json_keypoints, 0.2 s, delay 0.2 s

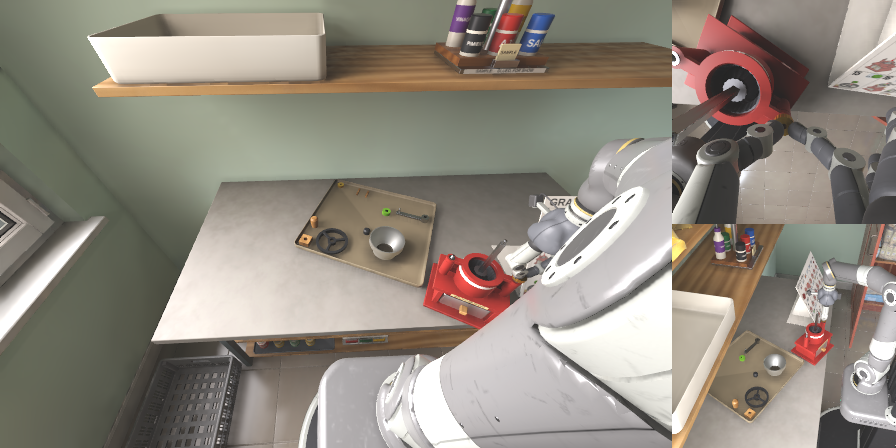R 299 -296 1023, 1 -1 -100, 3 -100 1, 4, tips 0 -12 176, 30 116 164, 0 15 179, -30 116 164. Base. Camera 19 153 1503, 68 -3 -73, -4 -100 0
{"arm": {"points": [298.2, -295.1, 1142.5, 298.7, -284.0, 1022.4, 299.4, -307.7, 1022.6], "thumb": [0.0, -12.2, 176.0], "index": [30.3, 116.0, 164.2], "middle": [0.0, 14.8, 178.7], "ring": [-30.3, 115.9, 164.3]}, "base": [0.0, 0.0, 0.000]}

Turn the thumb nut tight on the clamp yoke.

{"arm": {"points": [297.8, -294.7, 1139.4, 304.9, -288.0, 1019.4, 290.9, -302.3, 1019.4], "thumb": [0.0, 9.7, 164.2], "index": [30.3, 103.8, 172.2], "middle": [0.0, -20.2, 158.8], "ring": [-30.3, 103.8, 172.2]}}
